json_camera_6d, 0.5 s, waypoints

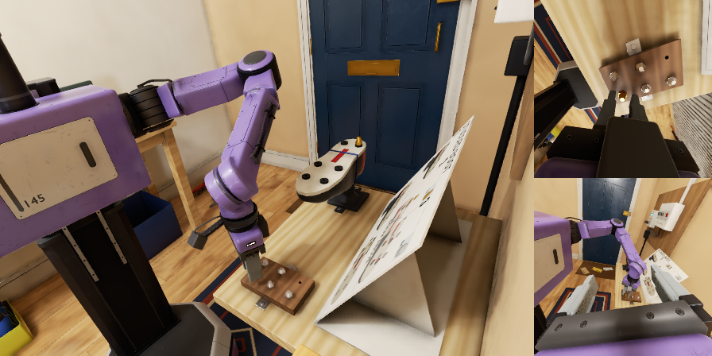R -341 -2 340, 68 -32 66, 65 -15 -75, 94. L -31 187 617, 14 85 50, 38 42 -82, 26. Camera 1293, -14 -85 -50
{"right": {"position": [-0.341, -0.002, 0.340], "rotation": [-0.335, -0.936, -0.103, 0.648, -0.150, -0.747], "gripper": 0.094}, "left": {"position": [-0.031, 0.187, 0.617], "rotation": [0.915, -0.306, 0.262, 0.377, 0.424, -0.823], "gripper": 0.026}}

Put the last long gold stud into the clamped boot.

{"right": {"position": [-0.341, -0.003, 0.340], "rotation": [-0.336, -0.936, -0.103, 0.648, -0.150, -0.746], "gripper": 0.094}, "left": {"position": [-0.028, 0.202, 0.626], "rotation": [0.916, -0.305, 0.261, 0.376, 0.424, -0.824], "gripper": 0.026}}
